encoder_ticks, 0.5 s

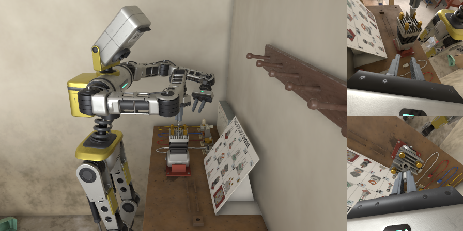R joints 90 2 -83 95 -89 97 -139, 351 74 279, 0 -1 -100, -80 61 0, 10. L joints 78 63 -85 79 -44 89 -98, 423 269 249, -27 -72 -64, -94 35 0, 28. Torso joints 478. Base. Camera 522 -1214 830, -14 91 -38, 99 15 1
3075,2069,1098,3130,1034,3151,462,10,2931,2766,1079,2949,1546,3058,928,28,478,0,0,2048

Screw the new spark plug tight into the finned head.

3056,2066,1079,3132,1011,3130,459,0,2930,2766,1080,2949,1546,3058,928,28,478,0,0,2048
